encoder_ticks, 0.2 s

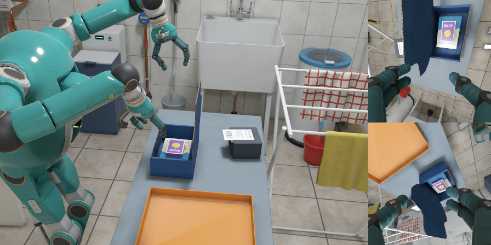R joints 73 85 -42 105 114 -78 -109, 463 -256 292, 17 45 -88, -86 50 8, 61, tips 0 -44 145, 12 34 146, -12 35 146. L joints 113 50 -66 97 -87 97 -108, 492 72 364, 33 0 -94, -94 0 -33, 62, tips 0 40 146, 12 -39 147, -12 -39 147. Torso joints 475. Base. Camera 652 -1233 902, -8 86 -51, 99 10 2
2875,3017,1569,3245,3344,1155,811,61,0,-44,145,12,34,146,-12,35,146,3337,2622,1297,3157,1059,3151,824,62,0,40,146,12,-39,147,-12,-39,147,475,0,0,2048

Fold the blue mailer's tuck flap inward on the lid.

2879,2980,1562,3217,3327,1158,785,47,0,-33,145,12,29,146,-12,31,146,3329,2552,1272,3040,1015,3121,766,53,0,35,146,12,-34,147,-12,-34,147,475,0,0,2048
